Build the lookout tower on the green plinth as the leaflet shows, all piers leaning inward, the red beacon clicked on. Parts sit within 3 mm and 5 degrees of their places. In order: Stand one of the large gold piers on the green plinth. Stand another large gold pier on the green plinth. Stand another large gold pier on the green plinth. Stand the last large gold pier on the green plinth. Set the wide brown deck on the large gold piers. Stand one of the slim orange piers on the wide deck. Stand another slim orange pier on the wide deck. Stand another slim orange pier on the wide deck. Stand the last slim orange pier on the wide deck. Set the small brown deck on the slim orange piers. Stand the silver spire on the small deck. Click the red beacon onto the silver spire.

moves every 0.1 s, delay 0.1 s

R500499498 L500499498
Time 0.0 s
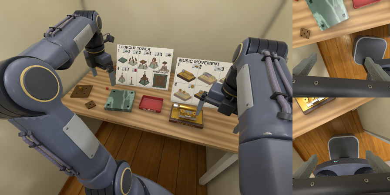C545 R555596312500600500582500442110e525543239 L450595368500600500582500442110e446540289

R500497499 L500497499
R500492499e500492500 L500491499e500492500
R501484499e500484500 L501483499e500483500
R501477498e500478500 L501476498e500478500
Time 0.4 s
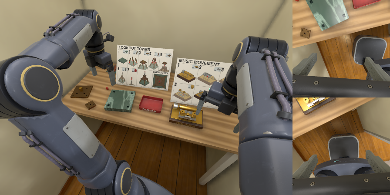C545 R555595312500600500582500442110e525543239 L450595368500600500582500442110e446540289

R501472498e501478500 L500472498e500478500
R500474498e500478500 L500474498e500478500
R500475498e500478500 L500475498e500478500
R500478498e500478500 L500478498e500478500
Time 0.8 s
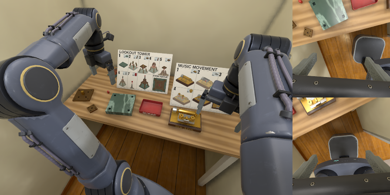C545 R555594312500600500582500442110e526543239 L450594368500600500582500442110e446540289

R500477499e500478500 L500476499e500478500
R500478499e500478500 L501477499e500478500
R500479499e500479500 L501478499e500478500
R501478498e500478500 L500478498e500478500
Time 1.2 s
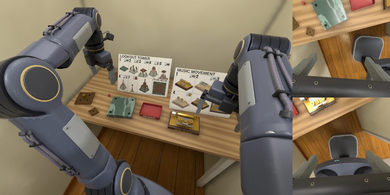C545 R555594312500600500582500442110e526543239 L450593368500600500582500442110e446540289

R501481498e499479500 L500481498e500478500
R500487498e498481500 L500487498e500481499
hold
hold
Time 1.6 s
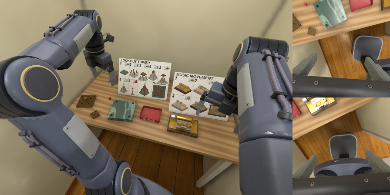C545 R555596312500600500582500442110e525543239 L450596368500600500582500442110e446540289

hold
hold
hold
L502505493
L504514487
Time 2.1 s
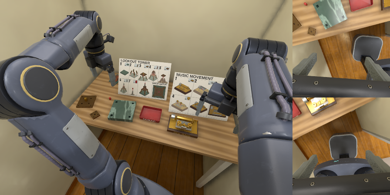C545 R555596312500600500582500442110e525543239 L450596367500600500582500442110e446540289

L506524479
L507531475
L508535472
L509537471
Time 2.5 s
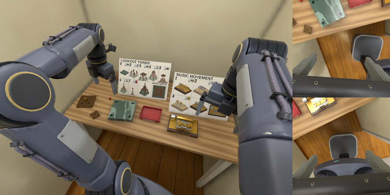C545 R555596312500600500582500442110e525543239 L452607360500600500582500442110e445539281

L508535471
L507532474
L505524479
L504516485
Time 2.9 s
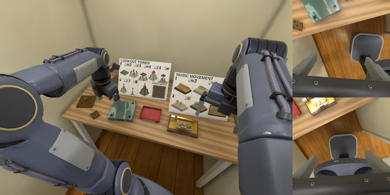C545 R555596312500600500582500442110e525543239 L455621349500600500582500442110e444539275

L503508492
hold
hold
hold
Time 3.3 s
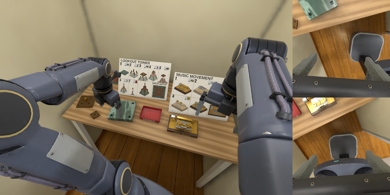C545 R555596312500600500582500442110e525543239 L456624347500600500582500442110e444539274

hold
hold
L501498497
hold
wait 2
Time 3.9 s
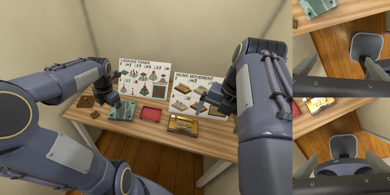C545 R555596312500600500582500442110e525543239 L456624346500600500582500442110e444539273

hold
B502500505
B506499513
L500499499 B510499523
B514498531
B518498541
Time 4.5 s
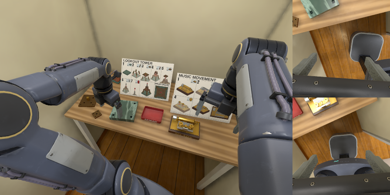C545 R555596312500600500582500442110e526543241 L456624346500600500582500442110e444539273

B522498549
B526498558
B528498564
B532498572
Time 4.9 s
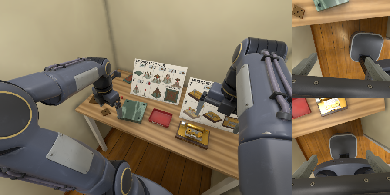C545 R555596312500600500582500442110e526543241 L456624346500600500582500442110e444539273

B534497576
B535497578
B537498584
B538498586
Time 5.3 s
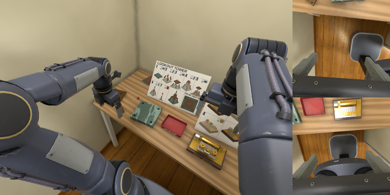C545 R555596312500600500582500442110e526543242 L456624346500600500582500442110e444539273

B538498587
B538497585
B537497584
B537497584
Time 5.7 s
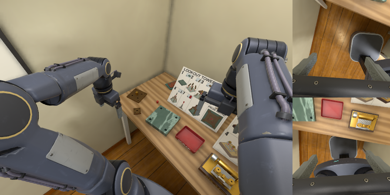C545 R555596312500600500582500442110e526543242 L456624346500600500582500442110e444539273

B535498580
B534498575
B531498568
B527498562
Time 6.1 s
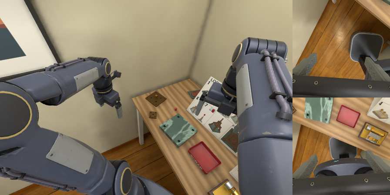C545 R555596312500600500582500442110e526543241 L456624346500600500582500442110e444539273

B524498555
B521498549
B518498540
B513498529
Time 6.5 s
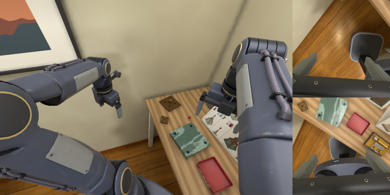C545 R555596312500600500582500442110e526543240 L456624346500600500582500442110e444539273

B509499520
B504500511
hold
hold
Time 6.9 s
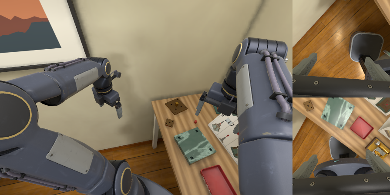C545 R555596311500600500582500442110e525543239 L456624346500600500582500442110e443539273

hold
hold
hold
hold
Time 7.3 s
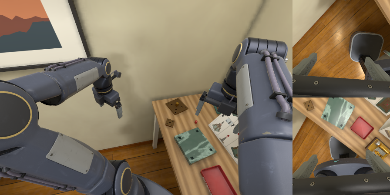C545 R555596312500600500582500442110e525543239 L456624346500600500582500442110e444539273

R509502489500498500460
R518505479499496500460
R529508468499495500460
R534509462499494499500
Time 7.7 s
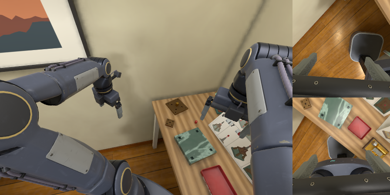C545 R561598305500600499584499446096e528540234 L456624346500600500582500442110e444539273

R538510458499492499463
R538510458499492499500
R540511457498492499500
R539511457498492499500
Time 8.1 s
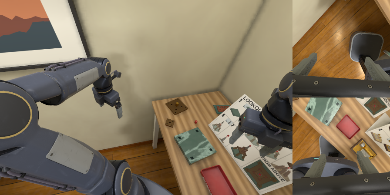C545 R577602288501600498590498456070e537537222 L456624346500600500582500442110e444539273

R540511456498492498500
R540511456498492498500
R539511457498493499500
R539511457498493499500
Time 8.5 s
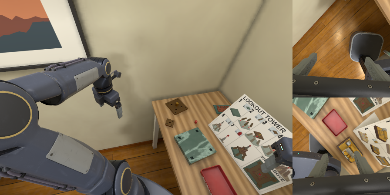C545 R593607271503600496594496466059e547535210 L456624346500600500582500442110e444539274

R539511459498492498500
R541511459498492498500e506501493
R543511461498492499500e510500497
R545510465498493499500
